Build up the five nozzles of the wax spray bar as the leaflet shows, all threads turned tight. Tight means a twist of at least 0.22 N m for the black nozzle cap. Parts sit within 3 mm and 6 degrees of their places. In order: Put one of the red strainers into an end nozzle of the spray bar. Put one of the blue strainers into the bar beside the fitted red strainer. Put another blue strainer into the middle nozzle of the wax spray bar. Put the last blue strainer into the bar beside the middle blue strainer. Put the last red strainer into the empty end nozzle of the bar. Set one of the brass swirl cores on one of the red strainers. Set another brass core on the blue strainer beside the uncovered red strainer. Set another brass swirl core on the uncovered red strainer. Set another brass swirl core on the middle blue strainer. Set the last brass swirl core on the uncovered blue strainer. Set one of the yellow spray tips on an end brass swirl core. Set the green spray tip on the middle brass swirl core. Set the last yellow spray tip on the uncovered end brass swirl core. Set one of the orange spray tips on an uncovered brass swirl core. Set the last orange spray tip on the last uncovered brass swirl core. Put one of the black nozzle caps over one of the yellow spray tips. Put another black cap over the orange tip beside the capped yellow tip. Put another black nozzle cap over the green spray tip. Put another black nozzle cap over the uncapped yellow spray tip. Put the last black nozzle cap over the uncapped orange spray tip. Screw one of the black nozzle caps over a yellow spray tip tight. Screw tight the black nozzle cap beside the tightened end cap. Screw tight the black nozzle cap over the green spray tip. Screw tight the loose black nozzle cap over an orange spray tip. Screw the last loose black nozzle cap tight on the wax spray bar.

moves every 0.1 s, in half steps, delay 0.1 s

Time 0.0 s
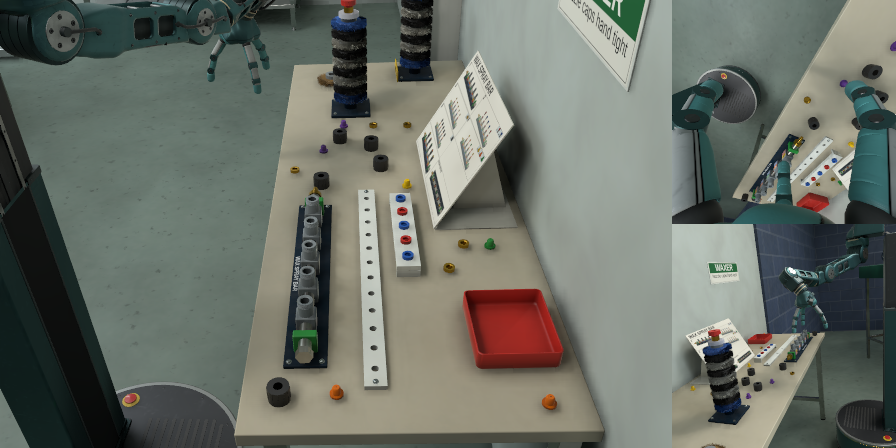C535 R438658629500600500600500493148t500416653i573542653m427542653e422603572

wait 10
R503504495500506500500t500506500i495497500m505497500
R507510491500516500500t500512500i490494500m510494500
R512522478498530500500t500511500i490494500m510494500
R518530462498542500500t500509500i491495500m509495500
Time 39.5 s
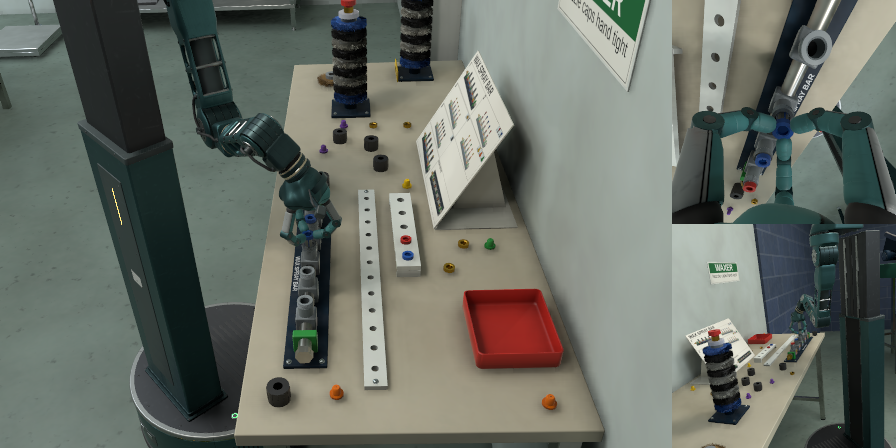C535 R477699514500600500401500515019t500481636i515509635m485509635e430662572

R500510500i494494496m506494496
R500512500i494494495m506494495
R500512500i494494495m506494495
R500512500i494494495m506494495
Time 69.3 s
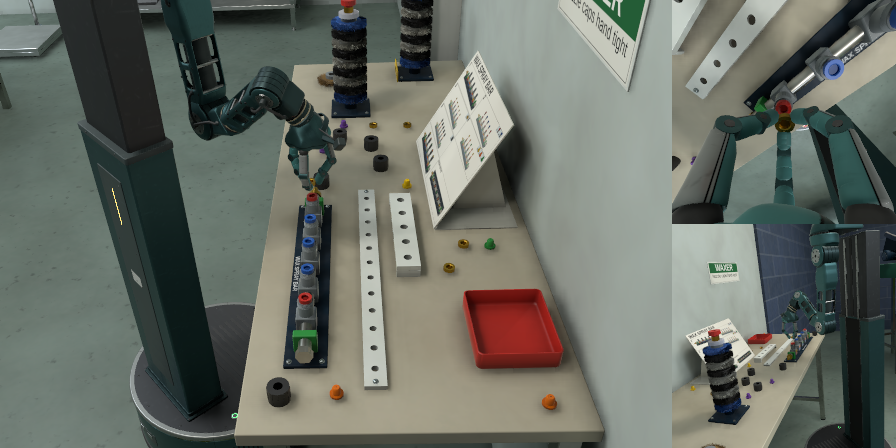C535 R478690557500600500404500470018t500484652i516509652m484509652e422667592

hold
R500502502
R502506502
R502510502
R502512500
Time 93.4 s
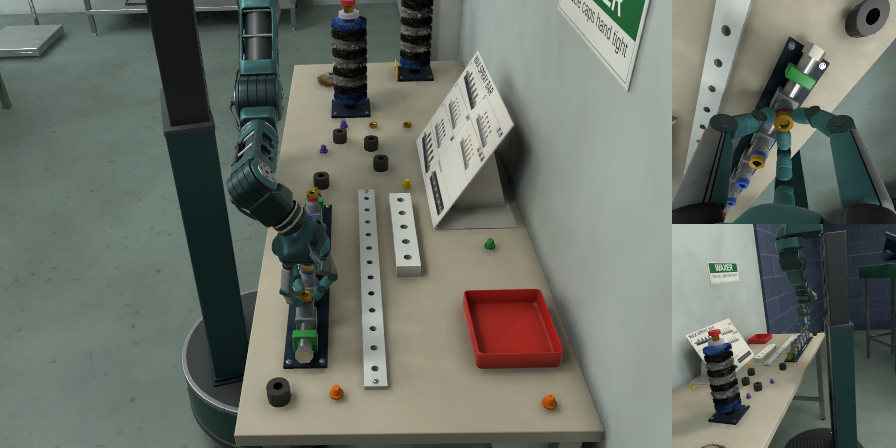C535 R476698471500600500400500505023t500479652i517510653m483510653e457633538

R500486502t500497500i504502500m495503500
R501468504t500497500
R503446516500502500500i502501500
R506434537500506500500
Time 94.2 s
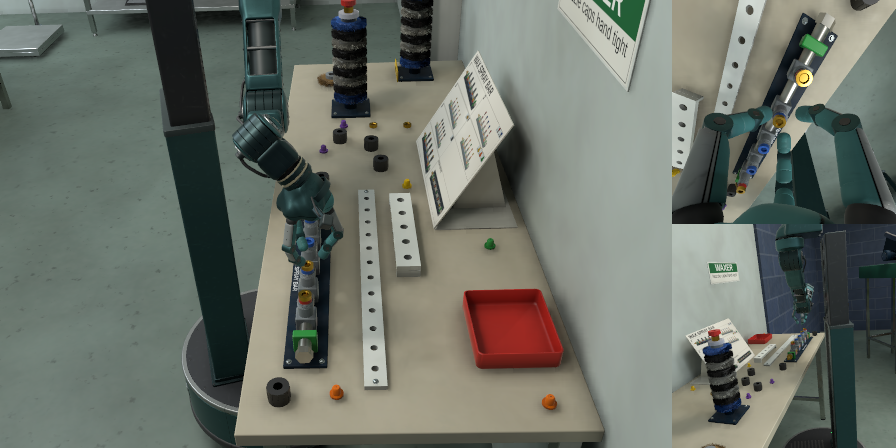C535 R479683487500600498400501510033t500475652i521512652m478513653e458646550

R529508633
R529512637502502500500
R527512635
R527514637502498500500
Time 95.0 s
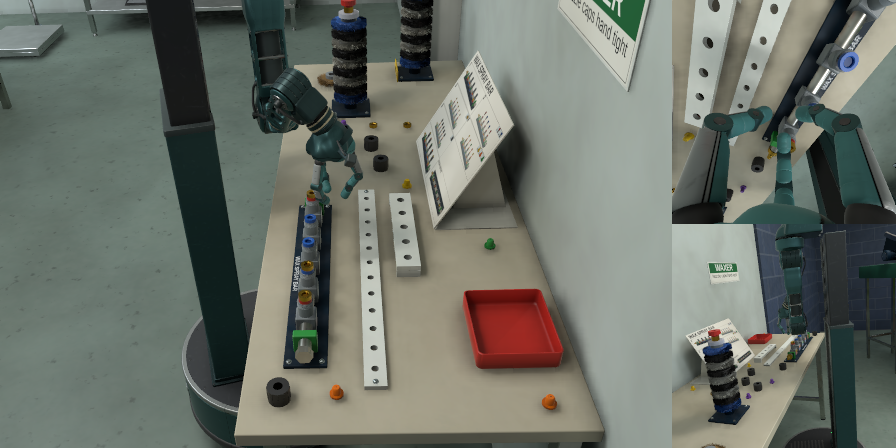C535 R491687542500600499400500507033t500475652i521512652m478513653e459666594

R529512633502476500500
R527512633502470500500
R527512633502462500500
R527512633502454500500
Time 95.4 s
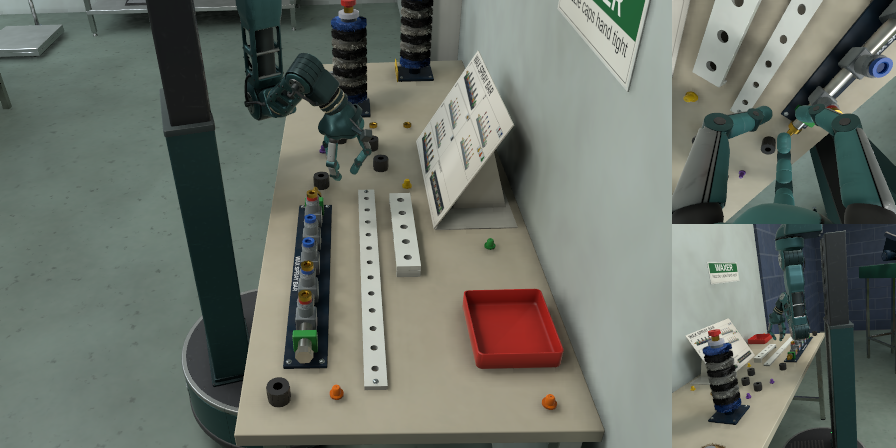C535 R496689569500600499401500489033t500475652i521512652m478513653e452667614

R529512633502448500500
R529512633502442500500
R528512629502442500500
R520510596504458497500
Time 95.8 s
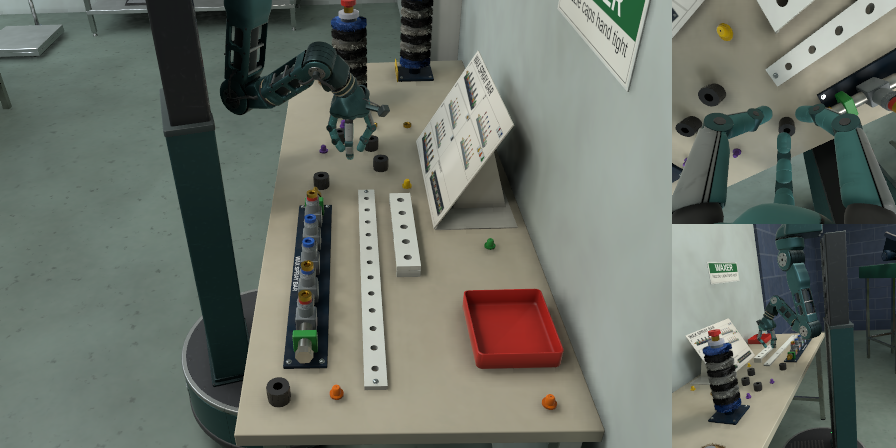C535 R502692596499600498412499453033t500475652i521512652m478513653e437664619

R512506547504480497500
hold
hold
hold
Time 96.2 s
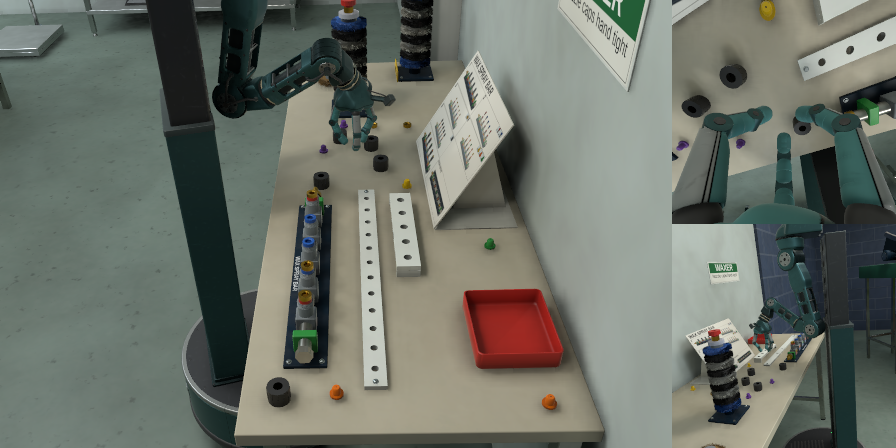C535 R504693605501600499419500442033t500475652i521512652m478513653e433664614

R500500500
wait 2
R500496500
R500484500e502484500
R500466500e502468498
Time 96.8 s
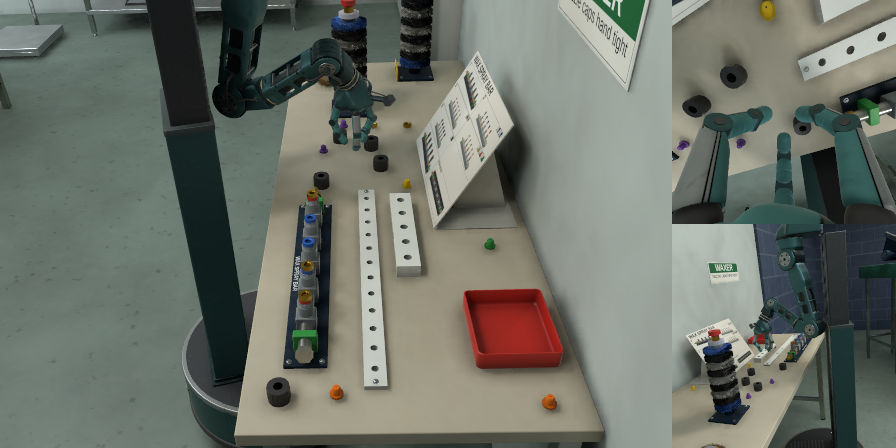C535 R504692605501600500419500442033t500475652i521512652m478513653e433664614

R500450500e506458497
R500450500e506458497
R500454500e504458497
R500460500e502458500
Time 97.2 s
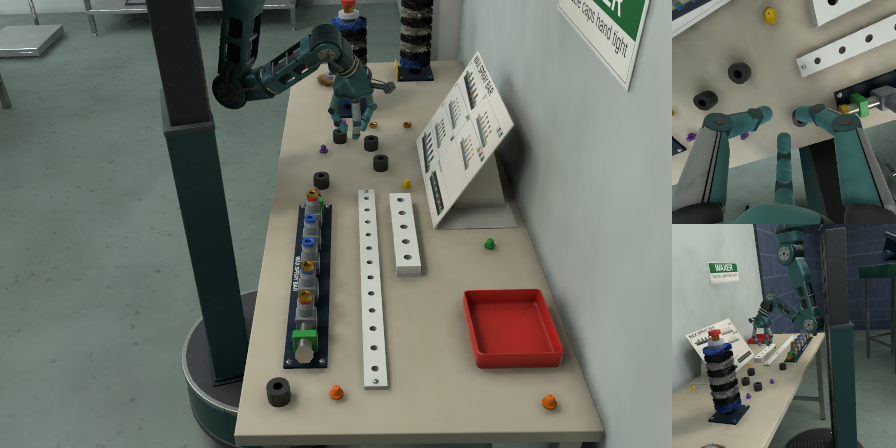C535 R504683605501600500419500442033t500475652i521512652m478513653e434657614

R500460500e500458500
R500468500e496456501
R500484500e494468501
hold
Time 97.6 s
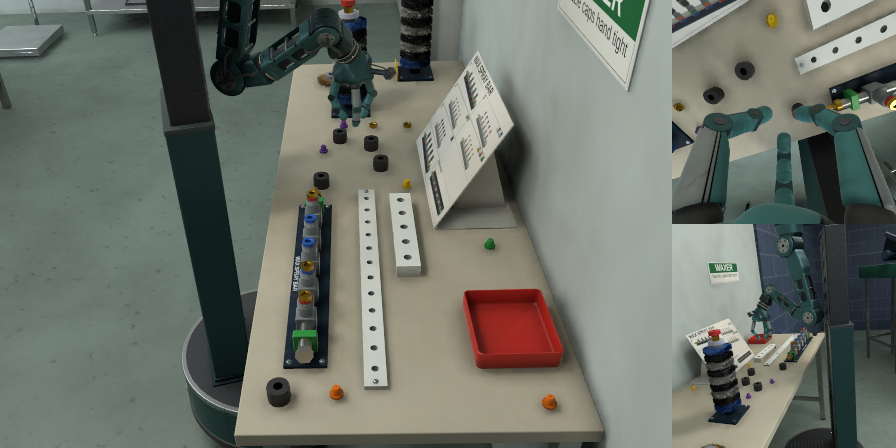C535 R504676605501600500419500442033t500475652i521512652m478513653e434648614

hold
hold
hold
R502500512500498500500
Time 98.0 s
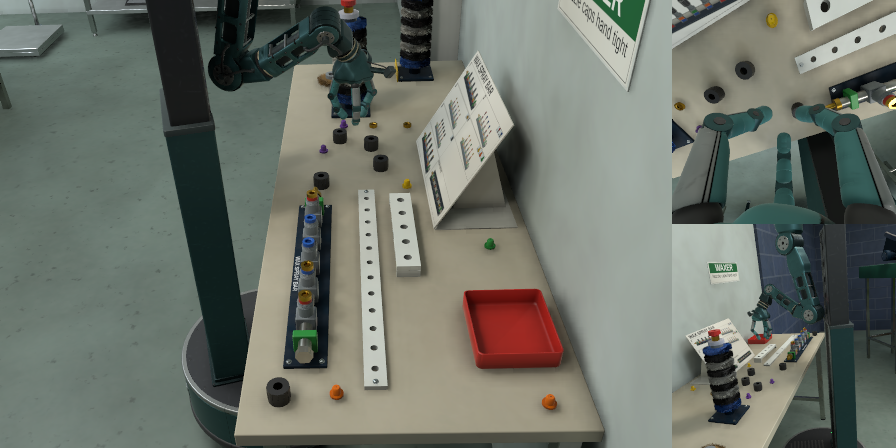C535 R504675605501600500419500442033t500475652i521512652m478513653e433647614

R505504528500494500500
R506506534500494500500
R504504522500496500500
R503500508
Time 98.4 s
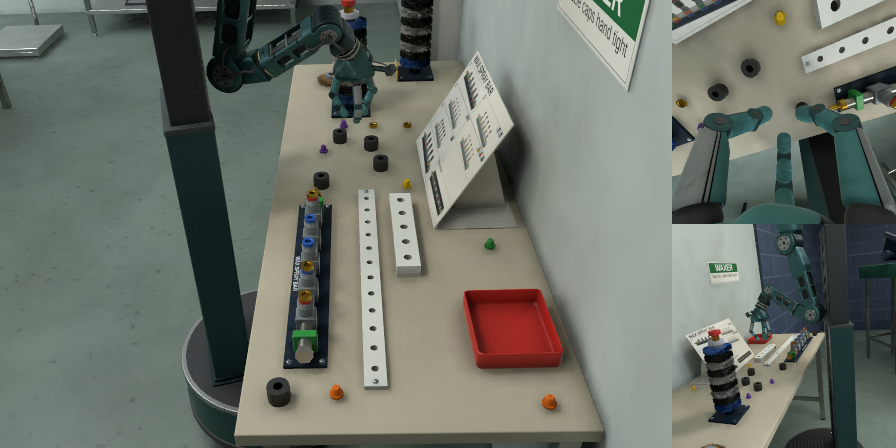C535 R505676610501600500420500439033t500475652i521512652m478513653e432646612

hold
hold
hold
R498504500
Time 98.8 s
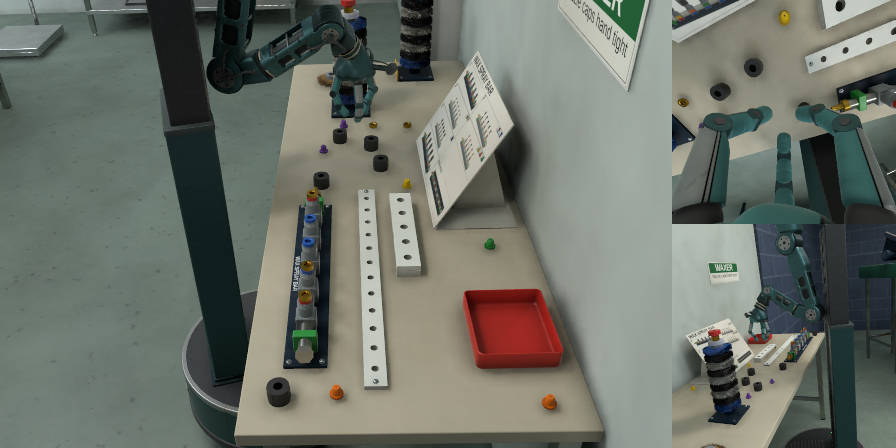C535 R505676610501600500421500439033t500475652i521512652m478513653e432647611

R498518500e500516500
R500532500e502534500
R502538500e504544499
R502530500e502536500
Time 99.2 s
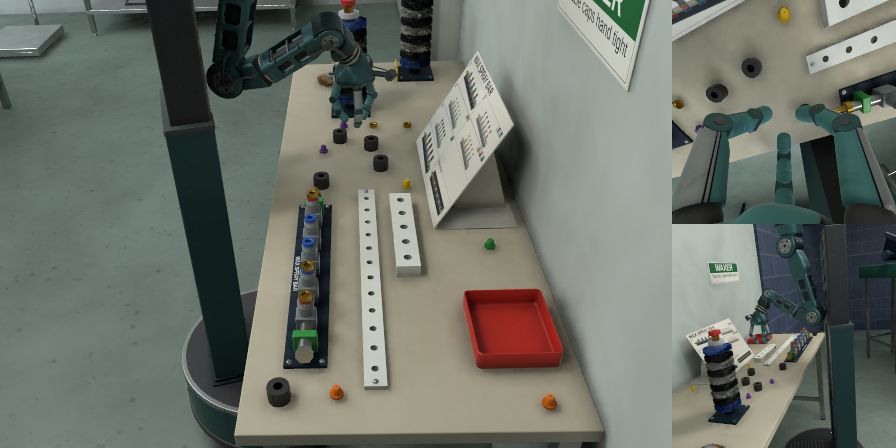C535 R505681611501600500421500439033t500475652i521512652m478513653e432650611

R500518500e502520500
Re500504500
hold
hold
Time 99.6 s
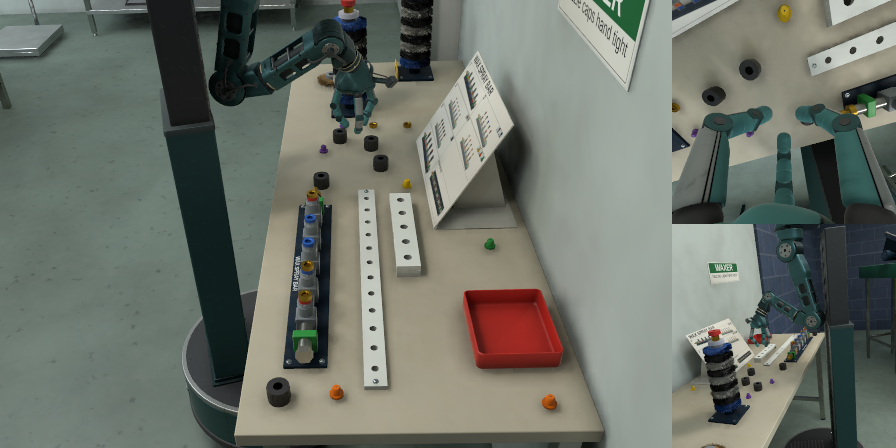C535 R505684610501600500421500439033t500475652i521512652m478513653e432654611

hold
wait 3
R500488500
R502478500
R511480504503496504500
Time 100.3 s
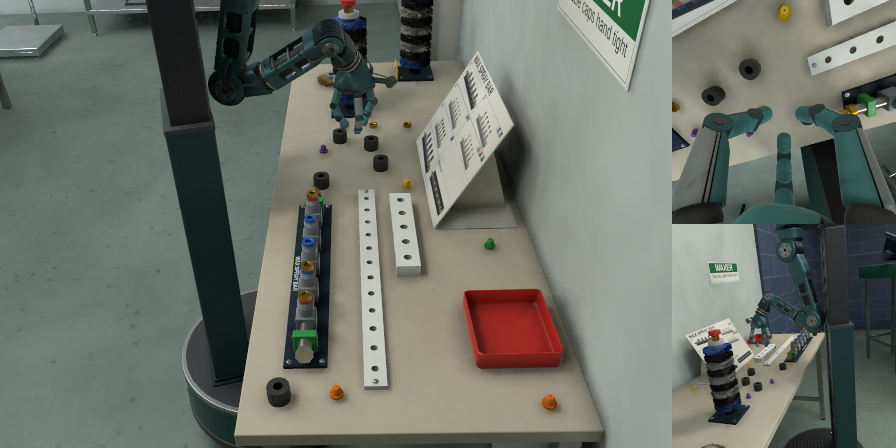C535 R505683611501600500421500439033t500475652i521512652m478513653e432654611

R518494513503490506500
R530518531503478508500
R538538554504468510500
R538550581503464508500
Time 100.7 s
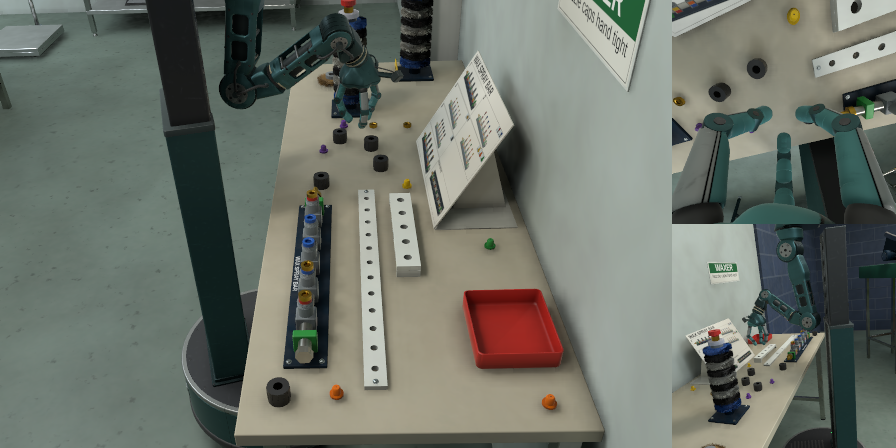C535 R508682613497600501426499433033t500475652i521512652m478513653e440656609

R529550601503466504500
R516542615502472498500
R507532623501480492500
R505530623500486490500
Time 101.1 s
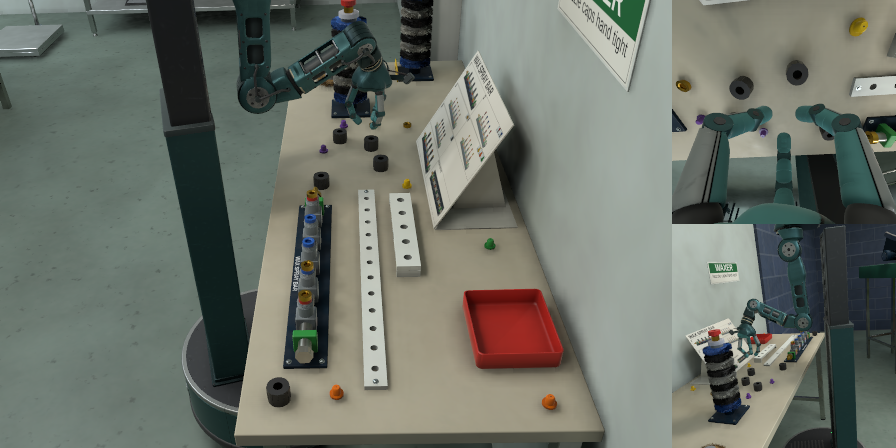C535 R515692632493600501443497418033t500475652i521512652m478513653e448657605

R507532623501492492500
R512538620501496494500
R516544617501498496500
R518546608501498496500
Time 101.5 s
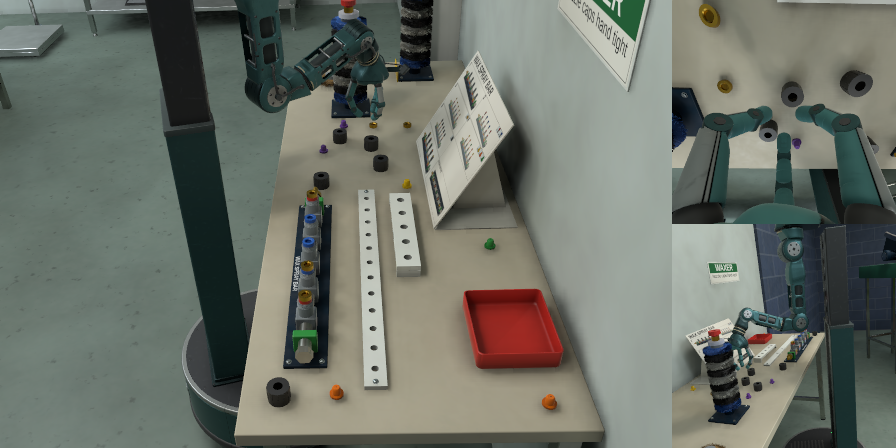C535 R516699657498600499450499414033t500475652i521512652m478513653e456658607

R516544597
R513538577
R510534557
R505528532
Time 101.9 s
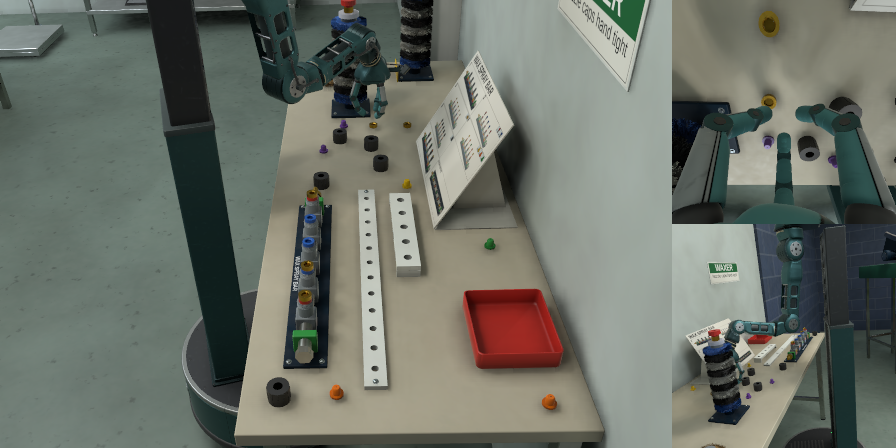C535 R520708677500600499451499413033t500475652i521512652m478513653e465657616

R502522510
R500512500
hold
hold
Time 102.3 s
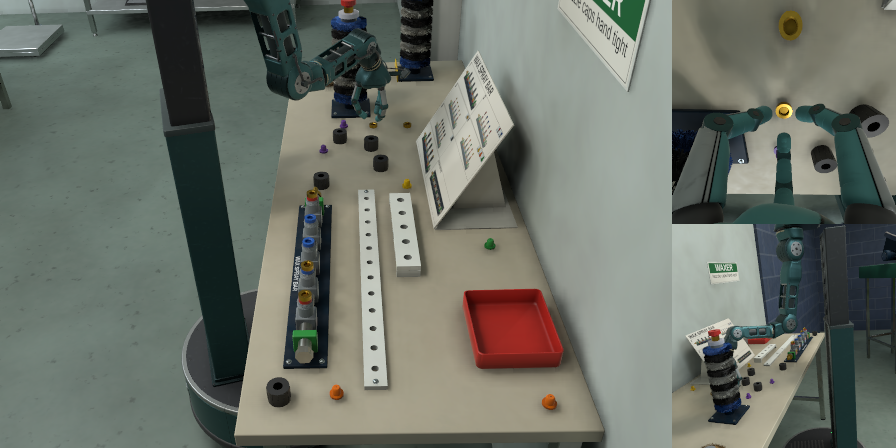C535 R520712681500600499450500413033t500475652i521512652m478513653e466656618

hold
R502510500
R502522500
R502530500
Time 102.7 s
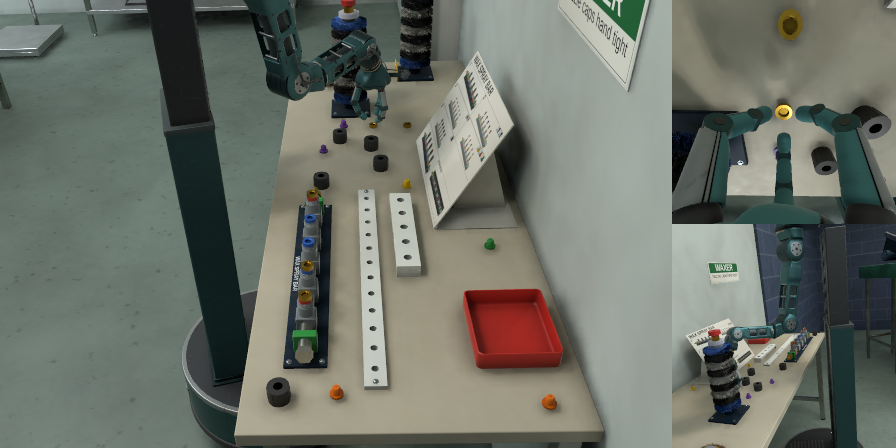C535 R520714681500600500450500413033t500475652i521512652m478513653e466656618

R500530500
R500524500
R500516500
R500508500
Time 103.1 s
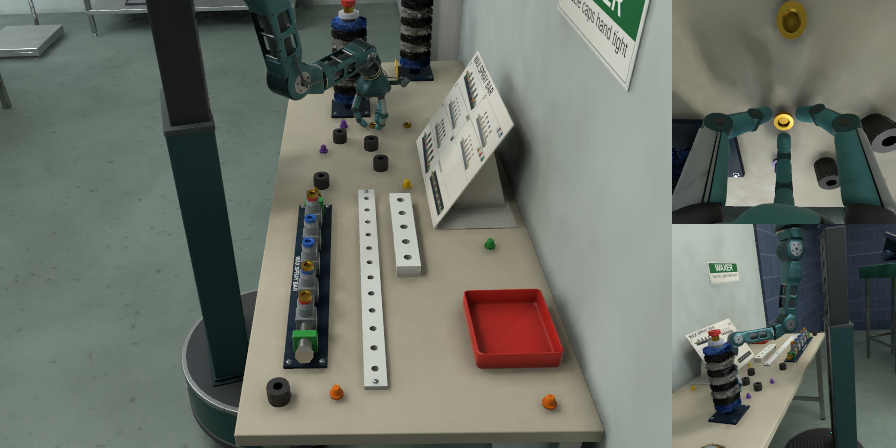C535 R520719681500600500450500413033t500475652i521512652m478513653e466656618

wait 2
Rt500502500i498499500m503498500
Rt500505500i496498500m505497500
Ri496498500
Rt500505500i496498500m505497500
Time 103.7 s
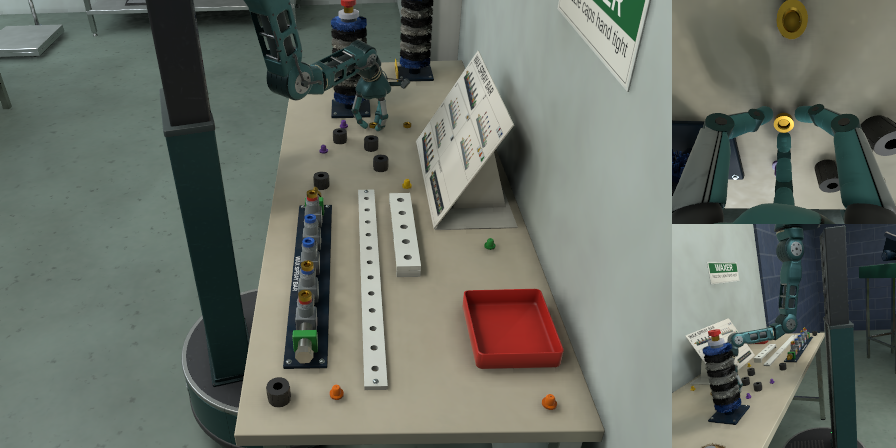C535 R521720681500600500450500413029t500477652i520512652m480511653e466656618

Rt500505500i496497500m505497500
Rt500505500i496498500m505497500
Rt500501500i498499500m502499499
Rt500504497i493496496m507496495
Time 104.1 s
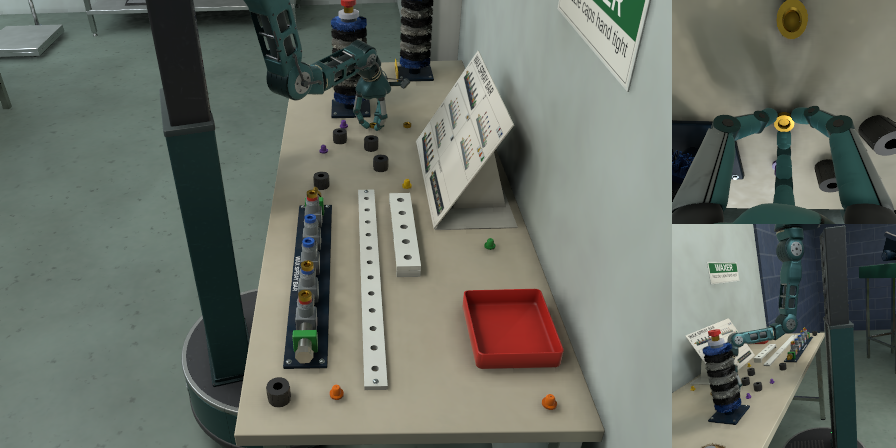C535 R520720681500600500450500413021t500482653i517510653m484509654e466656618

Rt500509495i488493493m512493492
Rt500511494i486492492m514492492
R500498500
R500486498
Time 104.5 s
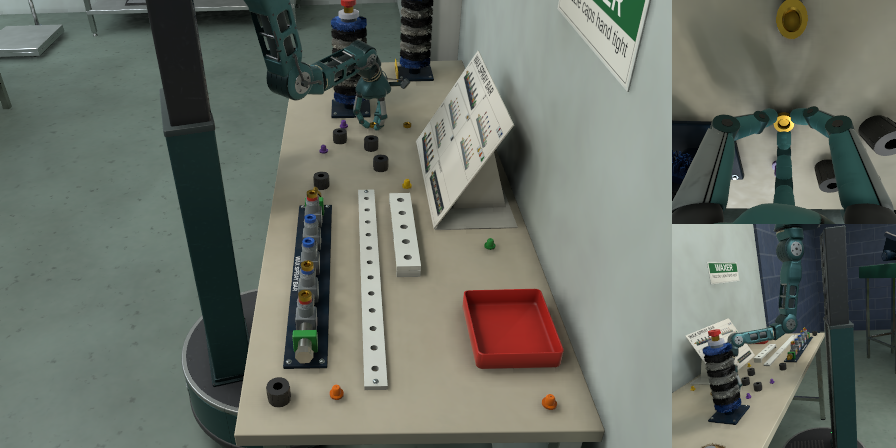C535 R520720681500600500450500413018t500482652i515509652m485509652e466656618

R503470491t500510496
R514456461500504500500
R522452429500508502500
R527458396500514502500
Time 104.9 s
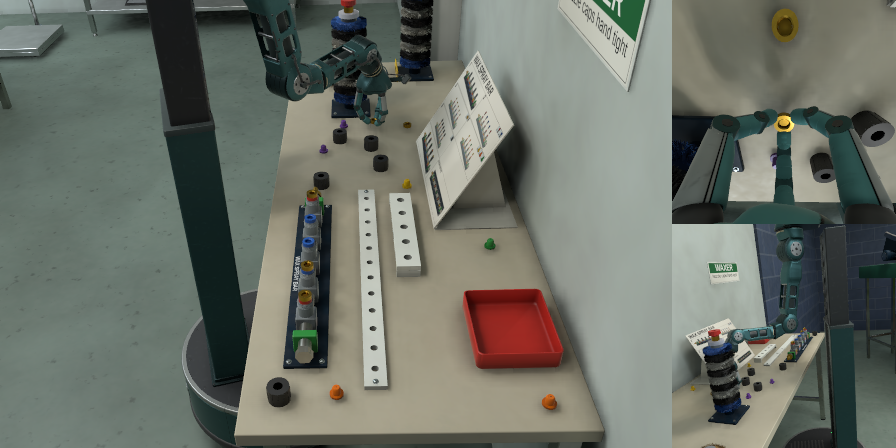C535 R522715678500600500450500414018t500482652i515509652m485509652e466656617

R526466378500518500500
R522474368498520500500
R516478367498520500500
R510480366498520500500
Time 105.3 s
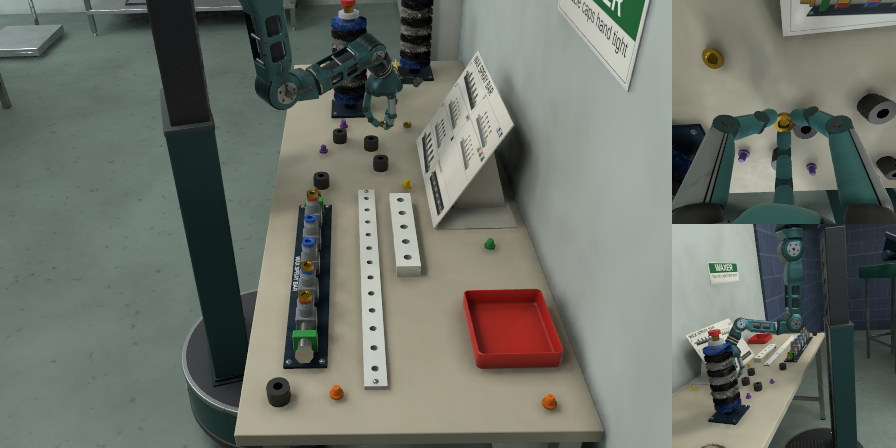C535 R526707655500600501440500420018t500482652i515509652m485509652e459657608

R501480364498522500500
R495480363498524500500
R489478364498524500500
R483478367498526500500
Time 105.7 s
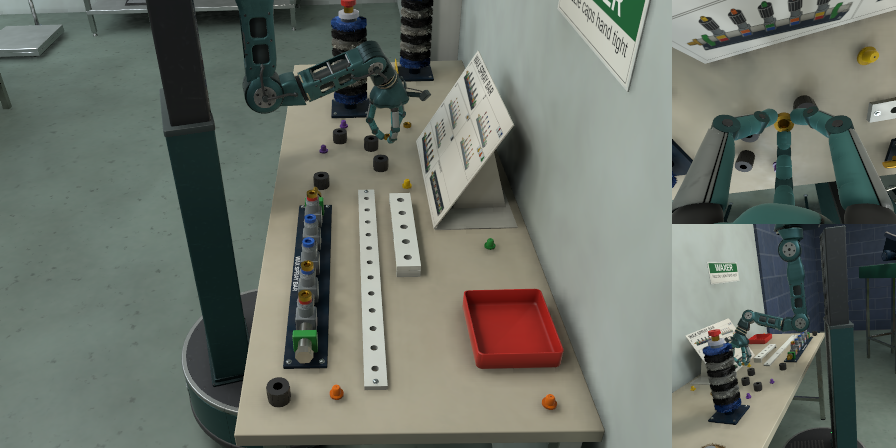C535 R527703627500600501428500430018t500482652i515509652m485509652e450657606

R479476366498526500500
R474476369498528500500
R471474367498528500500
R467476368498530500500
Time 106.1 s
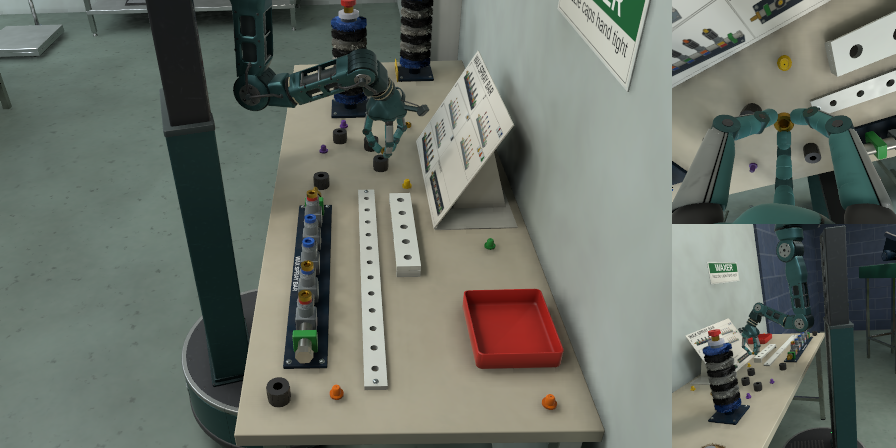C535 R523698600500600501417501445018t500482652i515509652m485509652e447657609

R463474368496528501500
R458476371496528503500
R456476372498528502500m512492494
R450476373498528502500
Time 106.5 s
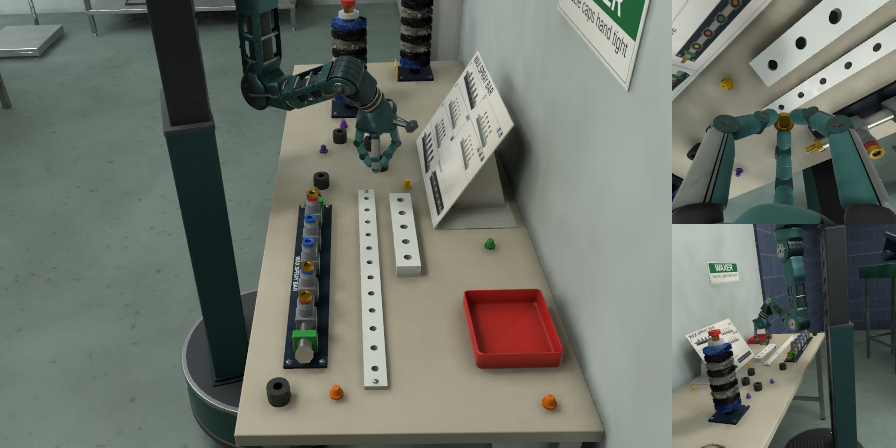C535 R515692574500600501407501462018t500482652i515509652m485509652e453657609

R446476373498526502500
R440478376498524500500
R434480377498524500500
R427480383498524502500
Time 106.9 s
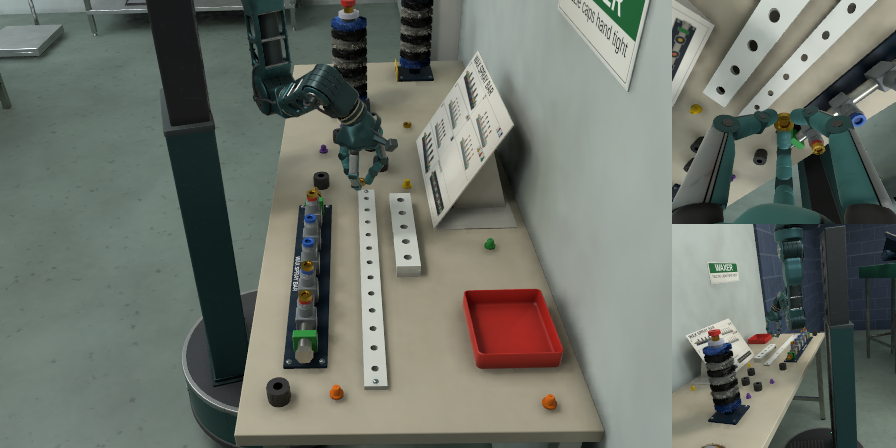C535 R504688549501600501402501480018t500482652i515509652m485509652e459657599

R424482387498522502500
R421490396500520502500
R421498406500518502500
R433510426498514500500
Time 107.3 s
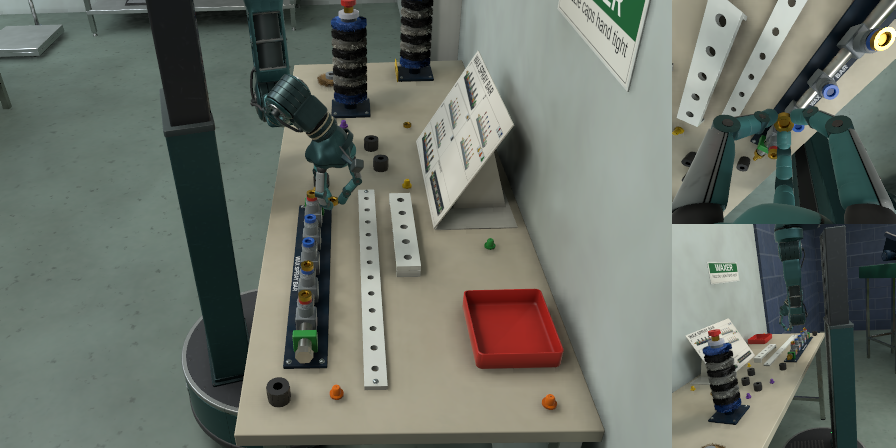C535 R488684526500600501400500496018t500482652i515509652m485509652e460654584

R451522450498510500500
R473526474m512491494
R490522491m512491494
R500514500t500507497i492494496m508494496
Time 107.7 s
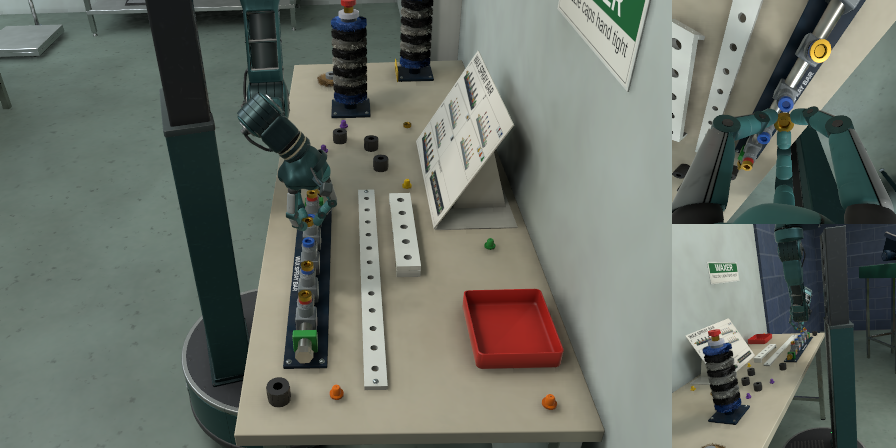C535 R477688515501600501400501503018t500482652i515509652m485509652e457652577

Rm508494496
R500502500m508494496
Rm508494496
R500500500m508493496
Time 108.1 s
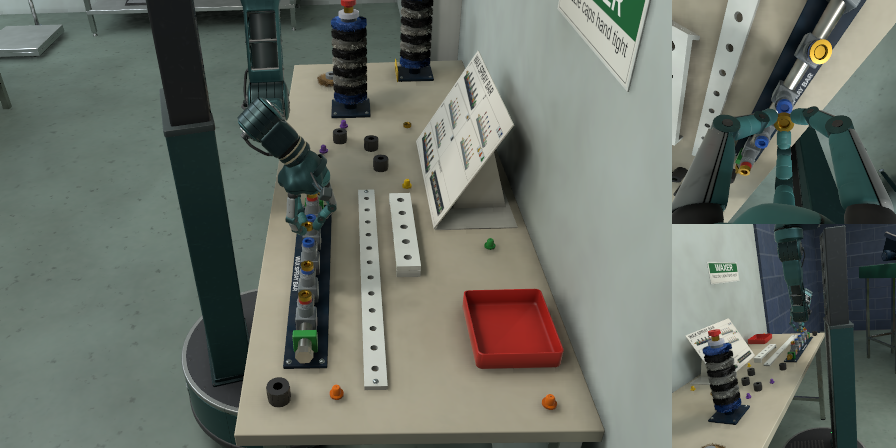C535 R477690514500600500400500503019t500482652i515509652m485509653e457652578

Ri491494495m508493495
Ri491494495m508493495
Ri491494495m508493495
R500500500m508493496
R500504500i492494496m508493496
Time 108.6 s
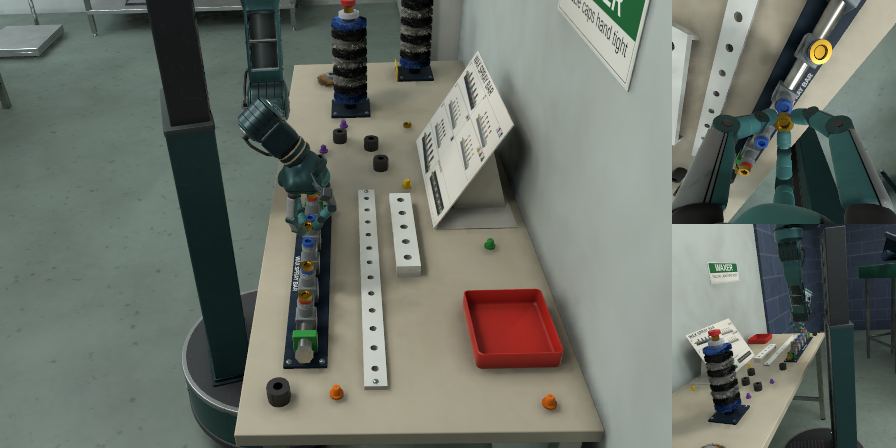C535 R477690514500600500400500503019t500482652i515509652m485509652e457652578

R500508498m508493496
R500512498m508493496
R500512500m508493496
R500512502m508493496
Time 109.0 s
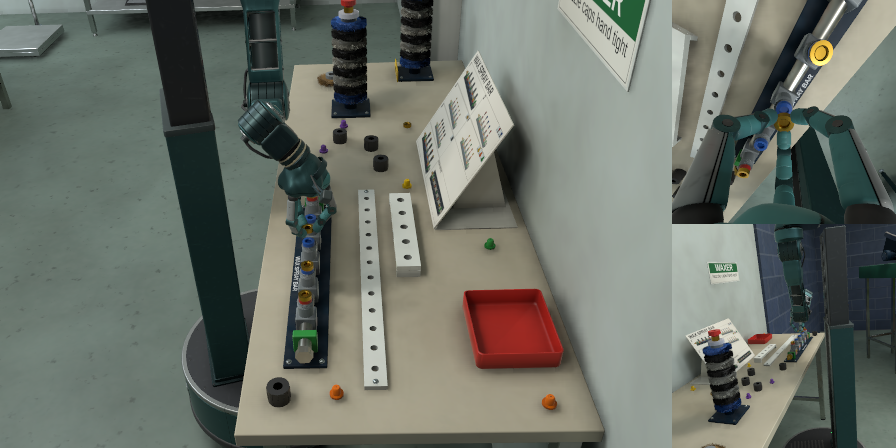C535 R477691514500600500400500503019t500482652i515509652m485509653e457653578

R500512500i491494495m508493495
R500512500i491494495m508493495
R500510500m508493496
R500510500i492494496m508493496
